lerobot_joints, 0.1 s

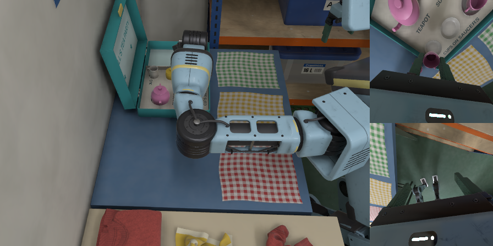R joints 141 36 -86 108 -75 98 -106, 478 -140 166, 0 0 -100, 0 -100 0, 110. L joints 127 73 -83 104 91 -96 30, 502 427 92, 5 0 -100, -3 -100 0, 38. Torso joints 260. Base. Camera -296 833 948, 60 -28 -75, -43 -90 0
{"right_j1.pos": 140.7, "right_j2.pos": 35.8, "right_j3.pos": -85.7, "right_j4.pos": 108.0, "right_j5.pos": -74.5, "right_j6.pos": 98.5, "right_j7.pos": -106.2, "right_grip.pos": 100, "left_j1.pos": 127.5, "left_j2.pos": 72.6, "left_j3.pos": -82.6, "left_j4.pos": 103.9, "left_j5.pos": 91.2, "left_j6.pos": -95.7, "left_j7.pos": 29.6, "left_grip.pos": 35, "t1.pos": 259.7, "forward.pos": 0.0, "left.pos": 0.0, "turn_left.pos": 0.0}

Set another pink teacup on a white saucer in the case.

{"right_j1.pos": 141.1, "right_j2.pos": 35.8, "right_j3.pos": -85.4, "right_j4.pos": 107.9, "right_j5.pos": -74.2, "right_j6.pos": 98.7, "right_j7.pos": -106.2, "right_grip.pos": 100, "left_j1.pos": 129.1, "left_j2.pos": 66.8, "left_j3.pos": -84.3, "left_j4.pos": 98.4, "left_j5.pos": 91.2, "left_j6.pos": -95.3, "left_j7.pos": 26.1, "left_grip.pos": 32, "t1.pos": 256.3, "forward.pos": -0.1, "left.pos": 0.0, "turn_left.pos": 0.0}
